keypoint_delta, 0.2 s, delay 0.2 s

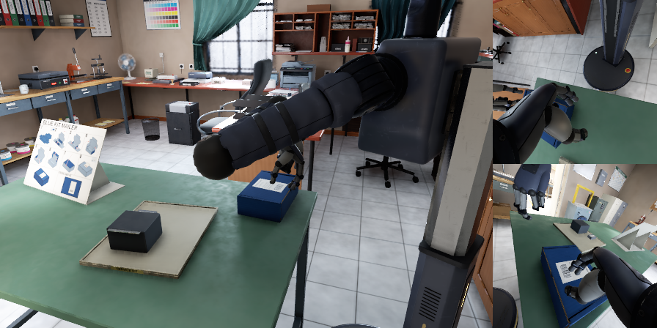R 162 464 1145, -6 92 -39, -89 -23 -39, 29, tips 15 23 125, 25 67 127, 6 68 127, -10 40 64, -21 40 57. L 104 414 887, -38 90 -20, -80 -43 -42, 59, tips 15 -10 125, 24 -84 125, 6 -84 125, -10 -40 66, -22 -39 59. Base. Camera 1425, -1 37 93, 100 1 0

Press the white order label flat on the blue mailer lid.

R566468561518513534449508546t500486500i499518499m500516499r500500502l500500501 L500500500504502502497498499t500499500i500500500m500501500r500500500l500500500 B500500500
